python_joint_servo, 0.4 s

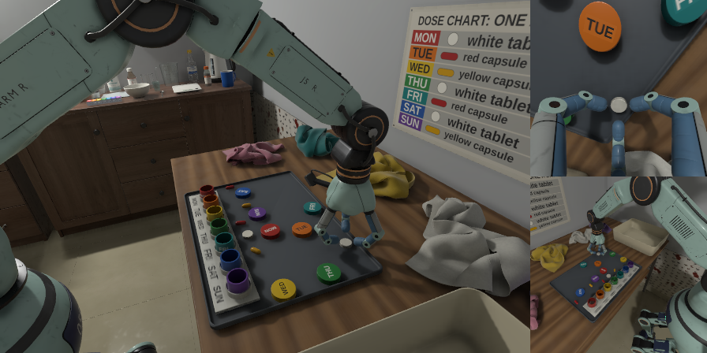R joints 19 44 76 5 51 -7, 545 -197 800, 0 1 -100, 97 -26 0, 35, tips 0 -26 132, 22 13 133, -22 12 133. Torso joints 209. Camera 157 -511 1220, 47 74 -48, 83 -56 -6
arm.servo_j([0.335, 0.773, 1.320, 0.084, 0.888, -0.126])
arm.gripper.move(0.035)
arm.move_thumb(0.000, -0.026, 0.132)
arm.move_index(0.022, 0.013, 0.133)
arm.move_middle(-0.022, 0.012, 0.133)
torso.move(0.209)

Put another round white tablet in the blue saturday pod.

arm.servo_j([0.333, 0.788, 1.327, 0.079, 0.859, -0.122])
arm.gripper.move(0.034)
arm.move_index(0.022, 0.013, 0.132)
